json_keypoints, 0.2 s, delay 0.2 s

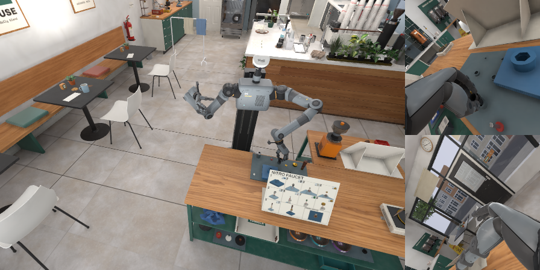R 418 -365 515, 42 91 1, 90 -42 -10, 96, tips 17 -13 122, 29 106 123, 6 107 125, -18 107 121. L 475 241 68, 0 0 -100, -67 -74 0, 16, tips 17 -32 123, 25 -64 124, 6 -64 124, -13 -41 58. Base. Camera 1649 -282 1315, -74 -8 -67, -11 99 0
{"right": {"points": [368.0, -473.9, 513.6, 365.8, -340.8, 520.5, 470.7, -389.0, 509.3], "thumb": [16.8, -12.7, 121.9], "index": [29.1, 106.0, 123.5], "middle": [5.6, 107.0, 124.6], "ring": [-18.0, 106.8, 121.1]}, "left": {"points": [474.0, 240.8, 187.9, 462.5, 227.5, 67.8, 486.6, 254.2, 68.0], "thumb": [17.2, -32.0, 122.6], "index": [25.1, -64.3, 123.9], "middle": [5.6, -64.5, 124.1], "ring": [-13.4, -41.1, 58.0]}, "base": [0.0, 0.0, 0.000]}

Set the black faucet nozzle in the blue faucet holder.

{"right": {"points": [367.6, -473.9, 513.7, 365.4, -340.9, 520.6, 470.3, -389.1, 509.4]}, "left": {"points": [495.4, 224.6, 221.1, 490.0, 215.8, 101.1, 502.1, 233.4, 101.2], "thumb": [18.0, -38.8, 120.7], "index": [25.3, -61.0, 123.2], "middle": [5.6, -60.9, 122.1], "ring": [-13.3, -41.3, 57.7]}}
